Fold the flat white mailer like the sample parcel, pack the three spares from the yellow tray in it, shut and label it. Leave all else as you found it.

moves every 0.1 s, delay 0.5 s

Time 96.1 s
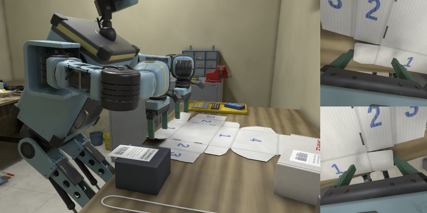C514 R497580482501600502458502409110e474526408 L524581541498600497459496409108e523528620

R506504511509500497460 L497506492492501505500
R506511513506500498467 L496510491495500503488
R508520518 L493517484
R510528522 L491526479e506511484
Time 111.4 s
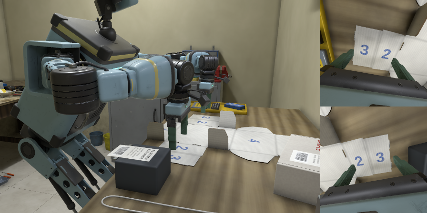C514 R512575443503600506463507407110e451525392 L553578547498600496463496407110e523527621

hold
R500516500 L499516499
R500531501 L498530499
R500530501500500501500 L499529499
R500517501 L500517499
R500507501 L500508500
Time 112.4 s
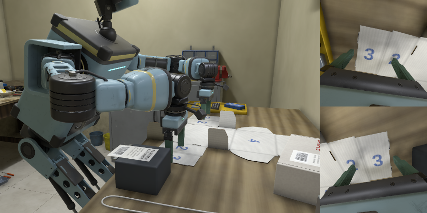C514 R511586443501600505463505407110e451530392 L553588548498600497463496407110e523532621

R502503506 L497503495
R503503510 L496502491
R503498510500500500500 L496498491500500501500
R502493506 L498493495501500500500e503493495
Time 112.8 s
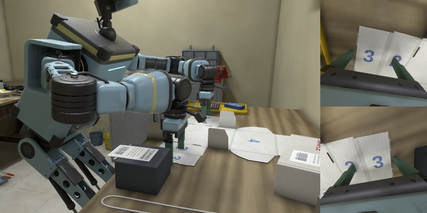C514 R511587443502600504463505407110e452530392 L553589548500600498463498407110e523532621

R503488507500500500500 L497487494
R503484508499500500500 L496483492500500499500
R504482511498499501500 L496483489501500499500
R505483513498499501500 L495484487502500499500
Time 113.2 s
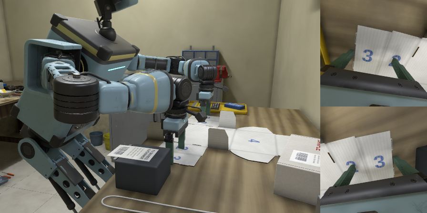C514 R512587445501600503463504407110e454530393 L552589547500600498463498407110e523532619

R506484515498499500500 L494484484502501500500
R506486516499500500500e515491510 L493486483502501500500
R506490514e512492508 L494491485
R504495510 L496496490
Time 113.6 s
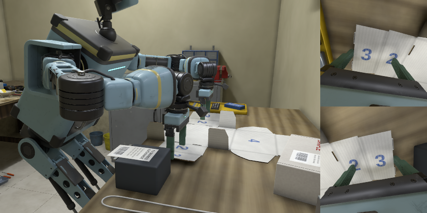C514 R512582446500600499462499408110e457528395 L552583546501600502463502407110e525528617

R500499501504499499500 L500499499496501502500
R497502492506499498500 L503502508494501502500
R494509484508500497500 L506509516492500503500
R492515481508500496500 L507515518491500503500e489508527
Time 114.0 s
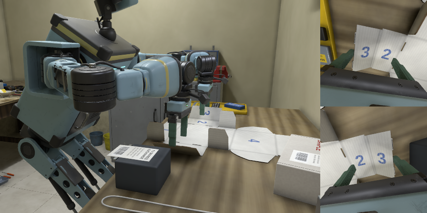C514 R514574450497600494462493408110e463524399 L550576542503600509463509407110e527525611

R494524486507500497500 L505523514491500503500
R497528493505500498500 L503526507493500502500
R499519497503500499500 L502518503496500502500
R499506499 L501505501
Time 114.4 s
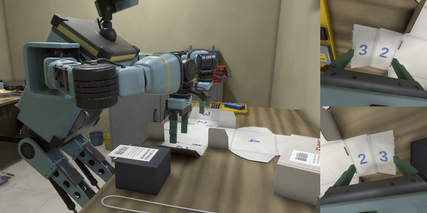C514 R513575449499600499463498407110e458525395 L551576543502600504463504407110e525527616

L500500500
hold
hold
R504497505507499498500 L497498495494500502500
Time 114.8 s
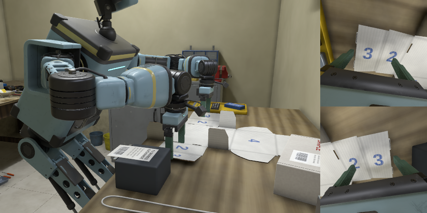C514 R511585444503600508462508408110e450529391 L552586548497600493463492408110e522532623

R506494510514499495500 L495494491488499504500
R505489509515500495500 L496489493487499505500
R503484507513500495500 L497485494487500505500
R503484508511499495500 L497484493488501505500
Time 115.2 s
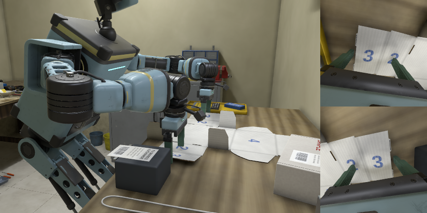C514 R511585443503600508462509408110e450530391 L553586548497600492463491408110e522532623

R503488510510499496500 L497487491488501505500
R505493513512500496500 L496491488487500505500
R506497518514500495500 L494497483486500505500
R509504524511500496500 L491504477489500504500e500508498
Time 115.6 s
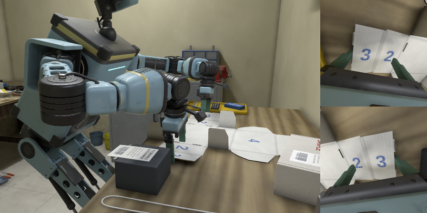C514 R513581446509597525464526411110e444530389 L551583546491597477465476410110e519533628

R510509527507500497500 L489509473493500503500
R509502524e515502506 L491501476
R507490518 L493490482
R506482514 L494482486
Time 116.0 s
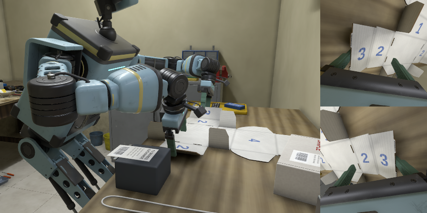C514 R514576450516590540467543416110e441531388 L550578542484590460467457416110e518536630

R505480513 L495480487
R506480514 L495481486
R507482516501500500494 L494482484499500500494
R507485518502500499500 L493485482
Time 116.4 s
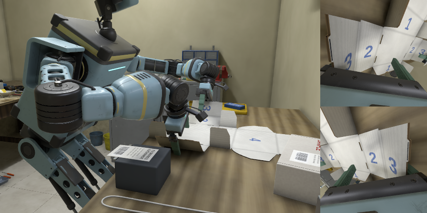C514 R518577460519586548468551420110e446533390 L546579532481586453468449420110e520537626

R508487521503500498490 L492487480497500501492
R509491524506500498500 L491491477494500502500
R510496526509500497496 L490494476491500503496
R510500526511500495500 L490498475489500505500e501509494
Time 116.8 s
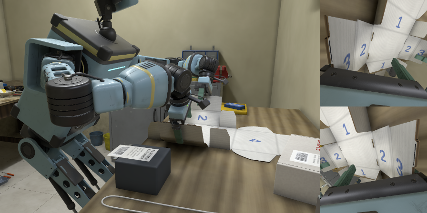C514 R520569466518586547468551420110e452530392 L544570526481586453468449420110e522534622

R509502523512500494500e501511502 L492501477488500505500
R506501515509500496500 L495502486492500503500
hold
R500500501
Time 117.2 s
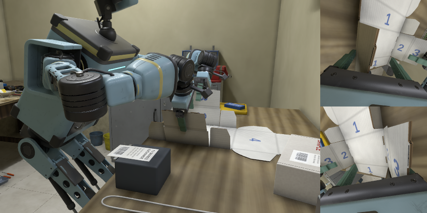C514 R524563474519584551469555422096e458531395 L540565518480583448469444423096e524534617

hold
hold
hold
R500501501 L499501499
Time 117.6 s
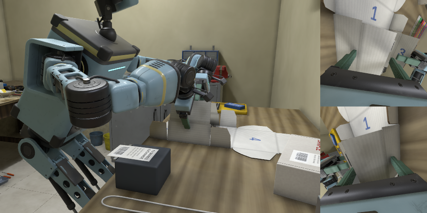C514 R527564482524575562473566430096e459534396 L537565510475575438473433431096e524538616

hold
hold
L500501500
hold
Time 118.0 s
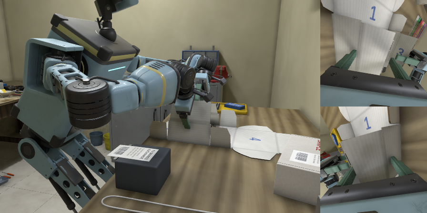C514 R527564482524575562473567431096e458534396 L537565510475575438473433431096e524538616

hold
R501500500499500500505 L501500502500500500503
R501499497495500502500 L506499511503499499500
R501499493491499504511 L510498521506499498508
R498502486488499504500 L511500525508499497500
R494506480488499504500 L509502523510499496506
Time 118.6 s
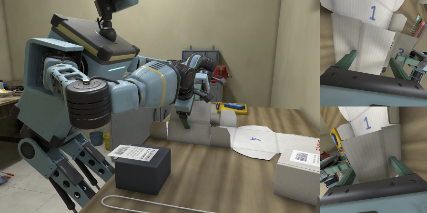C514 R527564482524575562473567431096e458534396 L537565510475575438473433431096e524538616

R491510476488500504500 L508505522512500496500
R490509473489500504503 L508504523512500496500
R490487472492500504500 L511487529511500496500
R490461474494502504500e492475494 L511466534509502496500e497473512
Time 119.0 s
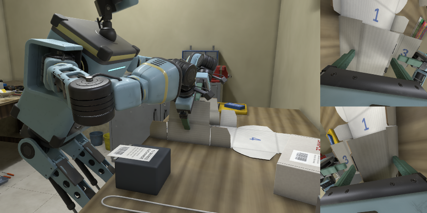C514 R527564480521581555471559424107e461531397 L540565516478579442472438426104e523535619

R488451484495509505500 L503455530507509494500
R485455496496518508500 L493455521505517491500
R485468510498524510500 L485466510503523490500
R488481522499526510500 L479479503501527490500
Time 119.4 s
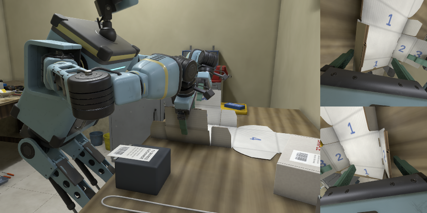C514 R523567469515590541468544416110e458527395 L544566526483588456469453417110e523530621

R491494532500527510500e519486514 L476492500501528490500
R493502538500528510500e523487518 L476499500501528490500
R493506542500528510500e526488522 L475504500500527490500
R493506543500528510500e527489525 L475507501500527491500
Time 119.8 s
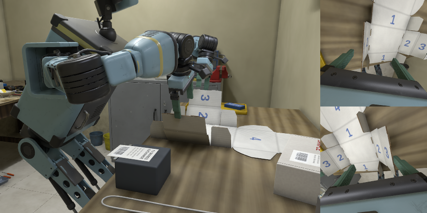C514 R517547464513594533449535421110e458516395 L544548537487594467450465421110e522519624

R493507543500528510500e527489528 L475508501501528491500
R493508542500528510500 L475509501501528490496
R494511539500527510500 L477512500500527490500
R494518534501527510500 L480518501500527491482
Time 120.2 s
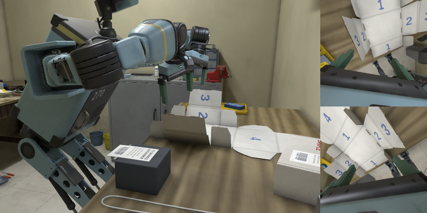C514 R513546479510596527418524448110e468510403 L534545538489596473418476448110e522519624

R496532522501528509500 L487530501500527490500e498512504
R498544510500526509500e509516508 L493540500501526490492e498507503
R499541504500520508500e506516503 L497536499501520493500e498517504
R500528501500514505500 L499525500500514496500
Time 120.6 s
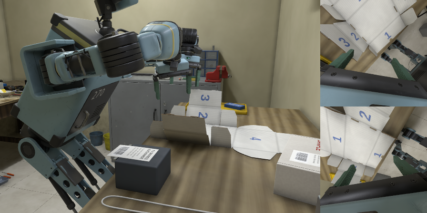C514 R510549497505597524401509486110e479506416 L523548538493597478401490487106e522520624

R500514500500507502500 L500514500500507498500
L500505500
hold
hold
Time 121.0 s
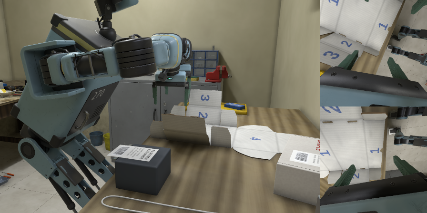C514 R509564505500597522403494525110e484512421 L518562539499598480403504526084e521526625

hold
R500500500
L500500500
R500511501 L501509501
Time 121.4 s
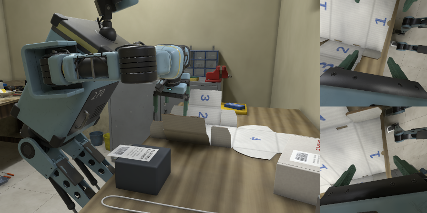C514 R509569505499597523406491534110e484514421 L518567539500598480406507534084e521529626

R501530503 L503524502
R501538504 L503529502
R501532503 L503520501499500500500
R499522501 L501511500
R498515501 L501509500
R498509500 L501507499
